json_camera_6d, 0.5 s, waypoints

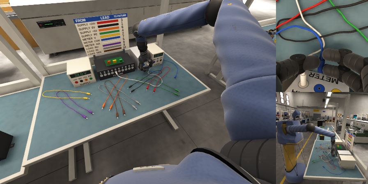R 84 -215 984, 21 52 83, -87 48 -8, 3, tips 0 -15 159, 15 10 160, -15 12 161. Base. Head -15 48. Camera 645, 0 -67 -75
{"arm": {"position": [0.084, -0.215, 0.984], "rotation": [0.438, 0.707, -0.556, -0.873, 0.481, -0.076], "gripper": 0.003, "thumb": [0.000, -0.015, 0.159], "index": [0.015, 0.010, 0.160], "middle": [-0.015, 0.012, 0.161]}, "base": [0.000, 0.000, 0.000], "head": [-0.260, 0.837]}

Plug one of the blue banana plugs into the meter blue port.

{"arm": {"position": [0.074, -0.230, 1.000], "rotation": [0.439, 0.706, -0.555, -0.873, 0.482, -0.076], "gripper": 0.000, "thumb": [0.000, 0.003, 0.148], "index": [0.015, -0.004, 0.152], "middle": [-0.015, -0.005, 0.150]}, "base": [0.000, 0.000, 0.000], "head": [-0.260, 0.837]}
